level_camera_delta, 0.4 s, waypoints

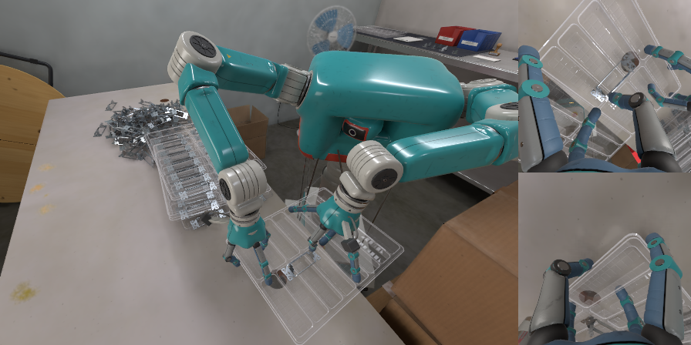R -9 501 307, 6 100 -7, 82 -1 57, 48, tips 0 -30 123, 75 0 122, 0 31 123, -77 0 121. L 143 448 305, -27 96 -7, -77 -26 -58, 20, tips 0 17 123, 96 0 108, 0 -17 123, -96 0 108. Camera 526, 2 63 77, 100 -3 0

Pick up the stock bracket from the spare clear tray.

R500500500500500500520t500490500i514500492m500509500r489500494 L493524498500500500501t500501500i500500500m500500500r500500500
